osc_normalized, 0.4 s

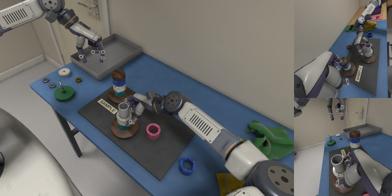R 420 92 97, -62 35 -70, 50 86 -1, 48, tips 15 4 124, 15 90 126, 6 44 74, -10 41 65, -22 40 58. L 460 294 232, -17 -17 -97, -71 70 0, 30, tips 15 -16 124, 15 -78 125, 6 -44 74, -10 -40 66, -21 -39 59. Camera 119 -219 675, 54 39 -74, 63 -78 5

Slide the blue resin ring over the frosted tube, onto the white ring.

[0.190, -0.290, 0.218, -0.073, -0.133, 0.092, 0.00, 0.000, 0.000, 0.000, 0.000, 0.000, 0.000, 0.000, 0.000, 0.000, 0.000, -0.007, 0.005, 0.005, -0.001, 0.007, 0.000, 0.000, 0.000, 0.000, 0.000, 0.000, 0.37, 0.000, 0.000, 0.000, 0.000, 0.000, 0.000, 0.000, 0.000, 0.000, 0.000, 0.000, 0.000, 0.000, 0.000, 0.000]
